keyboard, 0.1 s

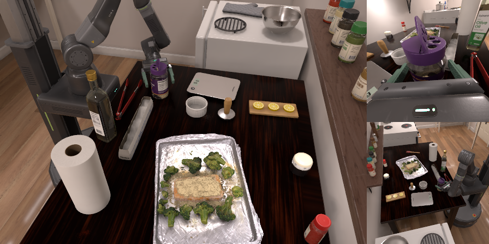R -101 709 1013, 25 26 -93, -97 0 -26, 104. Base. Camera 786, 0 68 73, 100 0 0

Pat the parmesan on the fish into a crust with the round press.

> a1 r2 w5
